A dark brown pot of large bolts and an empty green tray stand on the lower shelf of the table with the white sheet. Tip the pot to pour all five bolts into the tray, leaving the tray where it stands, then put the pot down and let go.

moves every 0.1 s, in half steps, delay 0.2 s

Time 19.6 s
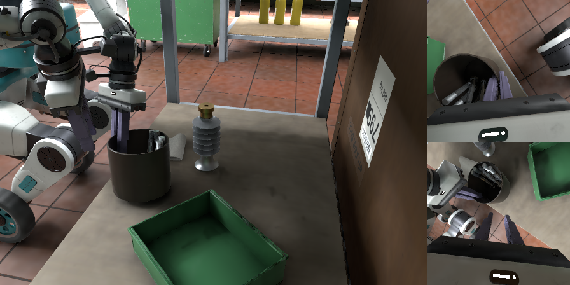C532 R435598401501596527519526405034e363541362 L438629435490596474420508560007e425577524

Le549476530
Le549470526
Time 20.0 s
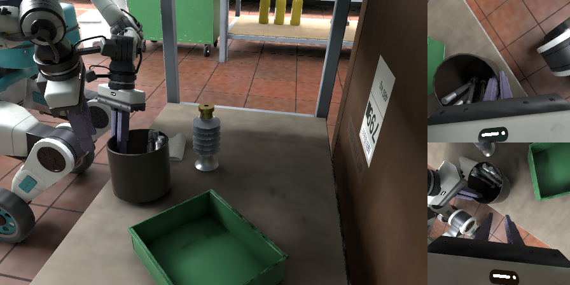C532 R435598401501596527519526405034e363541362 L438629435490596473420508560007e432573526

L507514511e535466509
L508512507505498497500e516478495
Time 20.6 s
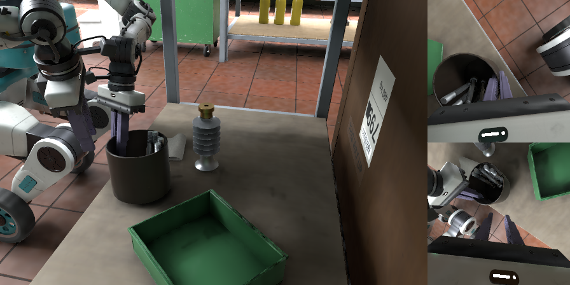C532 R435598401501596527519526405034e363541362 L438630434489597478421505561007e441562525

L500504494504498495513e500484485
hold
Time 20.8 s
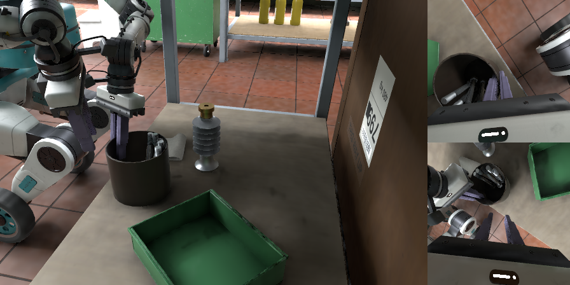C532 R435598401501596527519526405034e363541362 L438630434488598483421501561007e440559520

hold
hold
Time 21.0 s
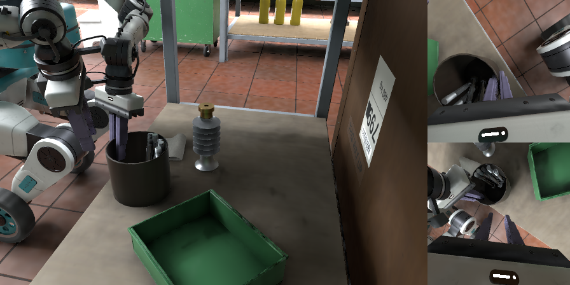C532 R435598401501596527519526405034e363541362 L438630433490598485420501560007e440557518

hold
hold
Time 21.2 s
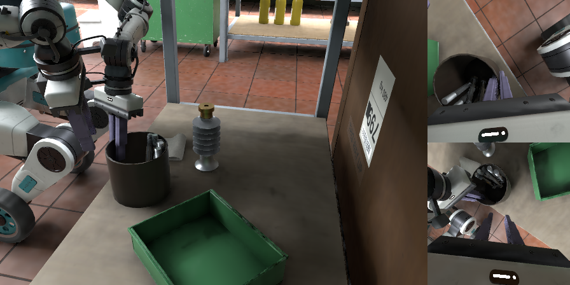C532 R435598401501596527519526405034e363541362 L438630433490598485420501560008e440557518

L501496503
L503484505
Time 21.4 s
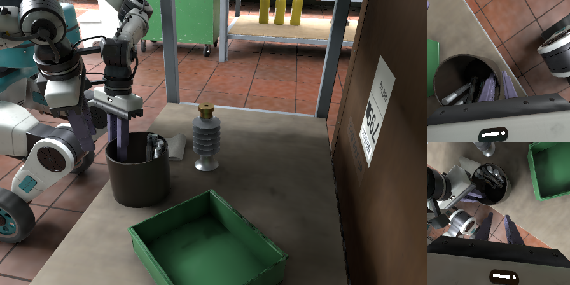C532 R435598401501596527519526405034e363541362 L438630433490598485421502561020e440557518

L504466508500500500506
L506446508
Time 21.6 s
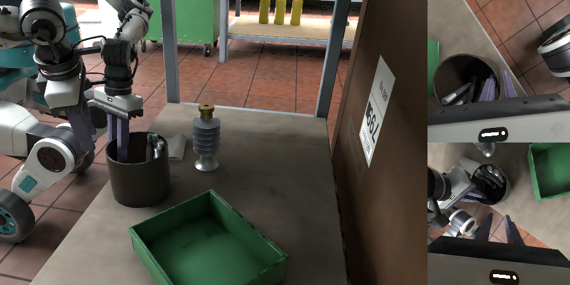C532 R435598401501596527519526405034e363541362 L438630433490598485421502561020e440557518

L506432514502498501517
L502426528
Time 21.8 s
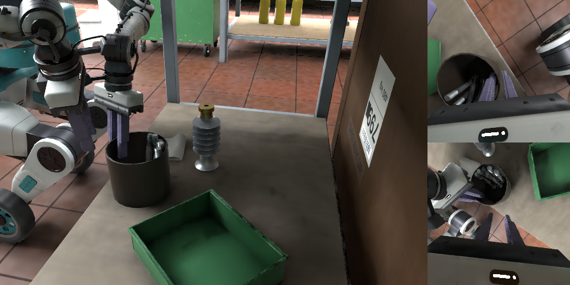C532 R435598401501596527519526405034e363541362 L438627433490598484421502561020e442556519

R505504504497500501500 L497434537500492500503
R517510512494498500500 L494456540500478500500e523492541
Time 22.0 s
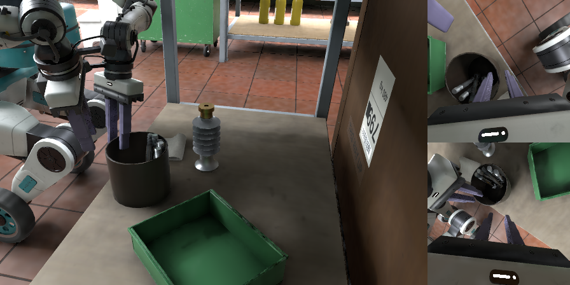C532 R435598401501596527519526405034e363541362 L439619435491598485420502560037e444553520

R537520516489496501500 L491480541502466501500e517500539
R562532517481494500500 L490492539502464501500
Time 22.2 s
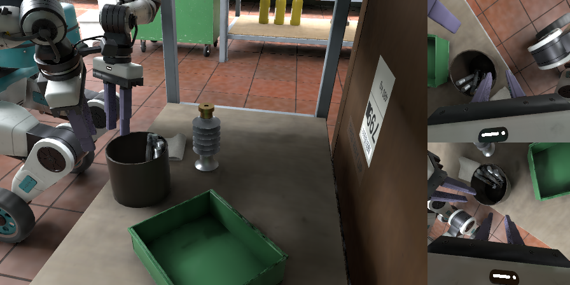C532 R436598401500597526519526405034e364542362 L439611439491598484419502558040e447552524

R579538516473492498500 L488498538501466503500e496530534
R578534512471492497500 L486498538499470502500e466570527
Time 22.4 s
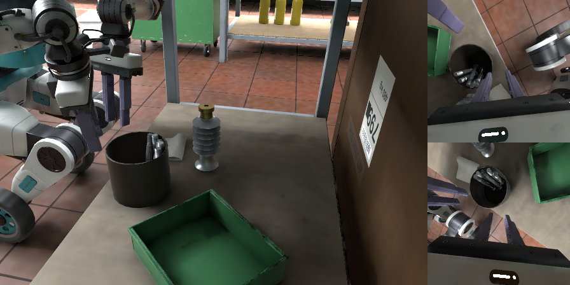C532 R439600403500597523521522405034e369546364 L438609443494598483412502547040e449552529

R565526508477494499500 L490500539500476500500e446590519
R542516505484496499500 L493502536502484501500e452570512
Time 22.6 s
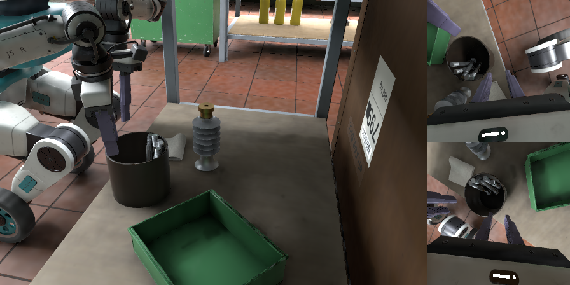C532 R448604405499599513523513404034e380551368 L437608447495598483407502536040e449555533

R522508503490498497500 L496502526503492499500e472538508
R508502502 Le489514503
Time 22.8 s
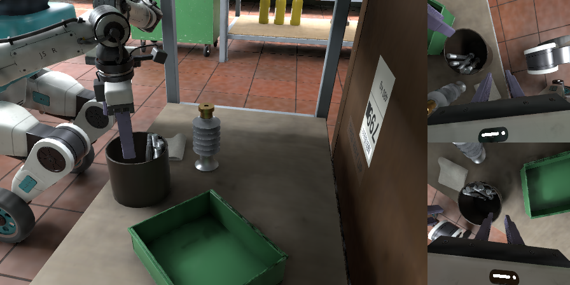C532 R455607406499600505526505404034e388554373 L435608452497598481404502527040e443565535

R502502501 L499502504
hold
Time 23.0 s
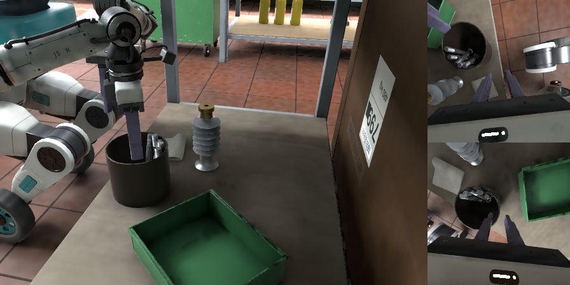C532 R458608406500600501527501404034e391554375 L435608455497598482403502523040e440569537

hold
R500500500
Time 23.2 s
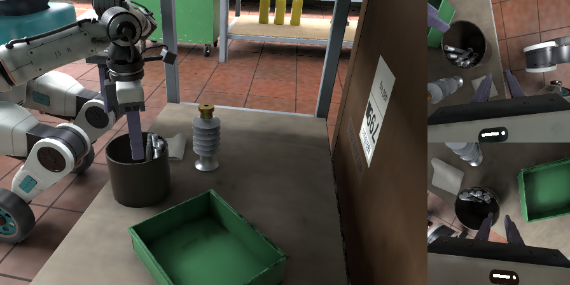C532 R458608407500600500527500404034e391554375 L435608455498598482403502523040e439570537

hold
R500512500
R500528500
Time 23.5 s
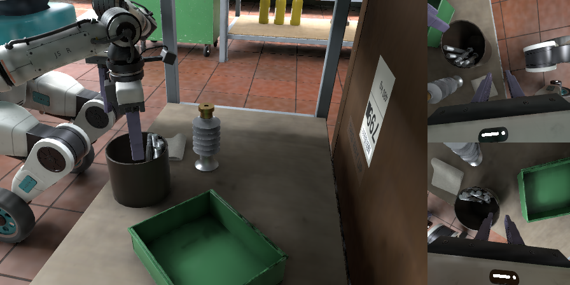C532 R458608406500600500527500404034e391554375 L435608455498598482403502523040e439570537

R500548500
R500560500500500500488
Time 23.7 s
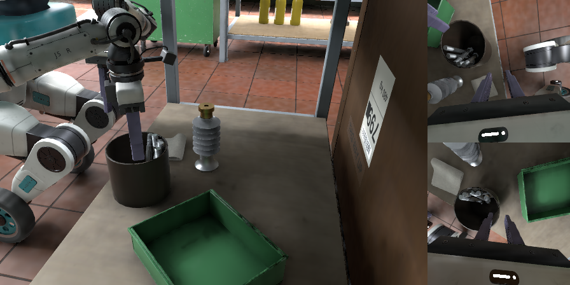C532 R458609406500600500527500404034e391555375 L435608455498598482403502523040e439570537

R500566500
R500564500500500500484
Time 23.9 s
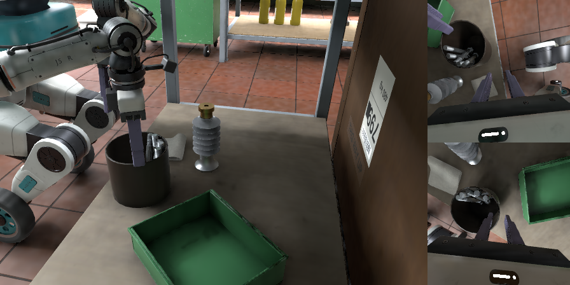C532 R458614406500600501527500404034e390556375 L435608455498598482403502523040e439570537

R500560500
R500552500
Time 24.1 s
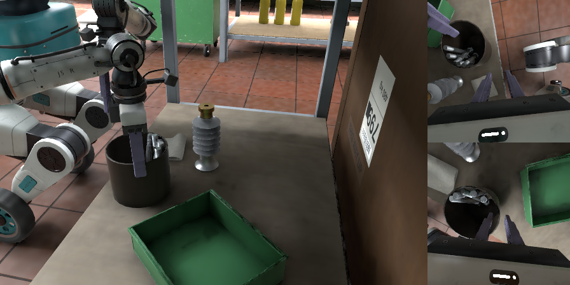C532 R458621406500600500527501404034e389559377 L435608455498598482403502523040e439570537

R500540500
R500528500
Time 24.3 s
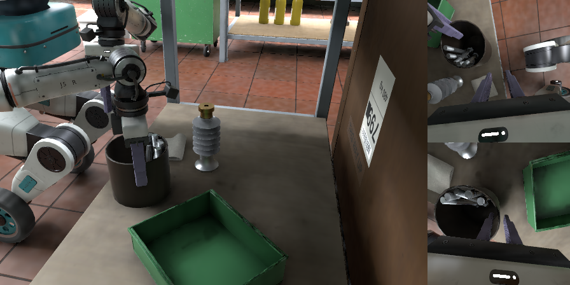C532 R458628406499600501527501404019e389561378 L435608455498598482403502523040e439569537

R500514500
R500504500
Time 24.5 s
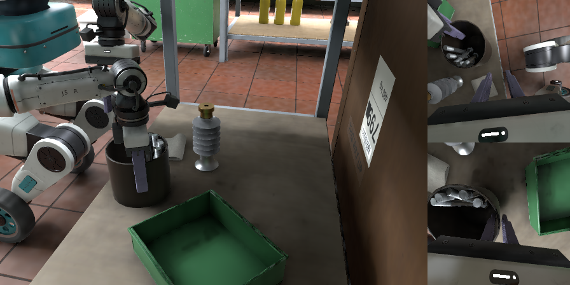C532 R458633406499600501527501404018e388562379 L435608455498598482403502523040e439569537

hold
R500500500500500500482
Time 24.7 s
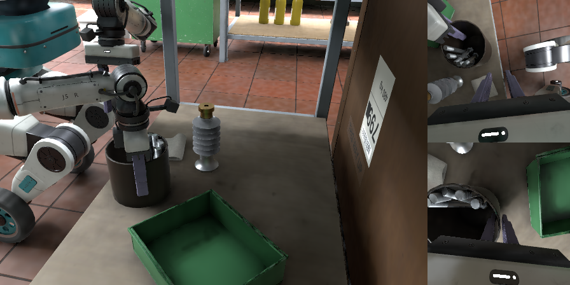C532 R458635406500600501527501404018e388563379 L435608455498598482403502523040e439570537

hold
hold
hold
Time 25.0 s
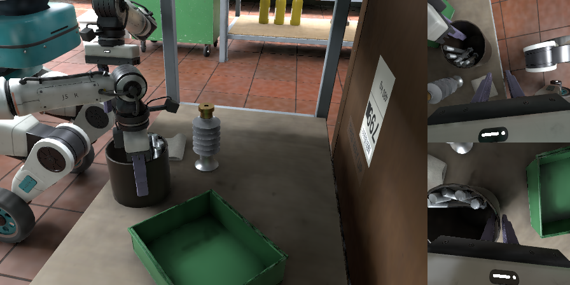C532 R458635406500600500527501404018e388563379 L435608455498598482403502523040e439570537

R499500502500498500500
hold
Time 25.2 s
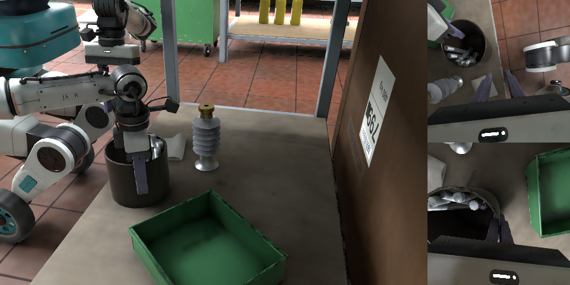C532 R458635406500600500526500403003e388563379 L435608455498598482403502523040e439570537

hold
hold
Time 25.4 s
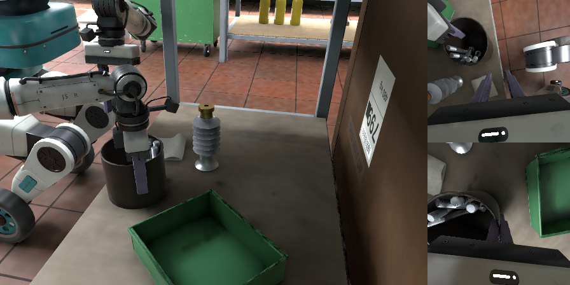C532 R458635406500600500527500404003e388563379 L435608455498598482403502523040e439570537

R499494502
R499486502
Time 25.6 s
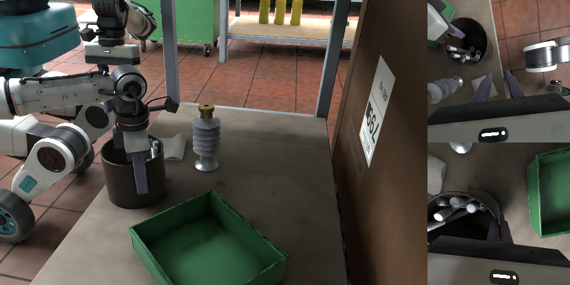C532 R458635406500600500527500404003e388563379 L435608455498598482403502523040e439570537

R501472503
R506458502
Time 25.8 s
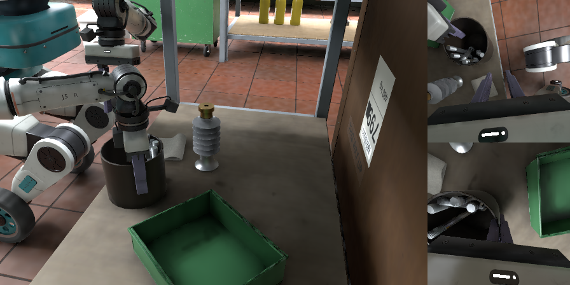C532 R458635406500600500527500404003e388563379 L435608455498598483403502523040e439570537

R505448506 L500498500
R503446503
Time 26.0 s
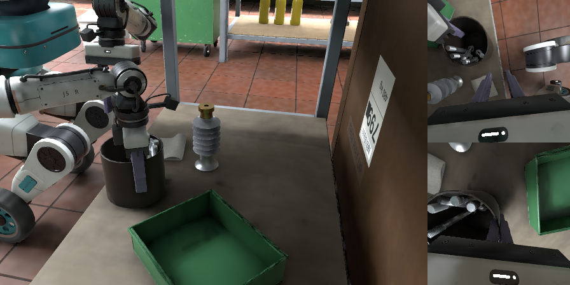C532 R458633406500600496527496404003e388562379 L435608455498598483403502523040e440570537

R501454503
R499458502
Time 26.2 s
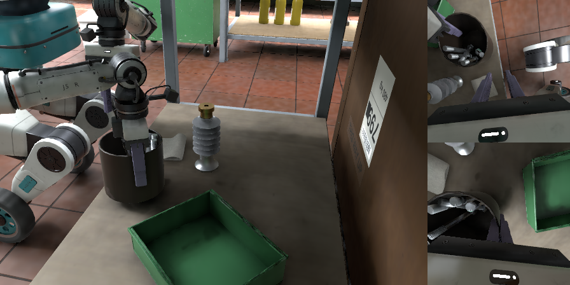C532 R458628406500600497527497404002e389561378 L435608455498598483403502523040e440570537

R499472502
hold
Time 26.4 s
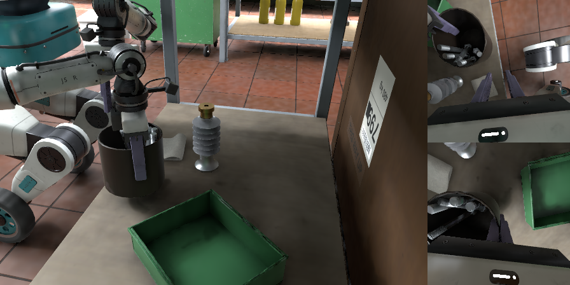C532 R458624406500600497527497404002e389560378 L435608455498598483403502523040e440569537

hold
R501490504510500501500
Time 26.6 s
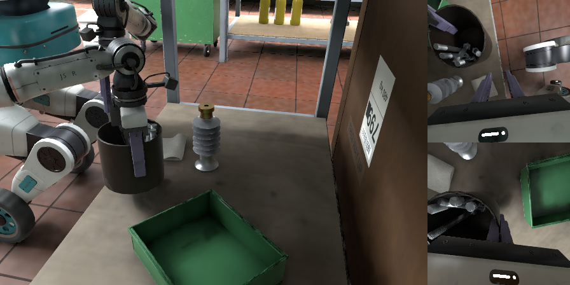C532 R458622406500600497527497404002e390559377 L435608455498598482403502523040e440569537

R501490504512500502500
R499490504513500500500
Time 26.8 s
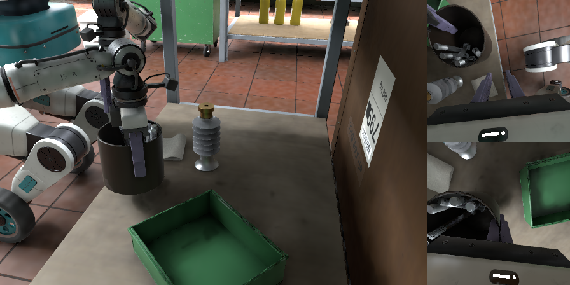C532 R458622406500600497527497404002e390559377 L435608455498598483403502523040e440569537

hold
hold
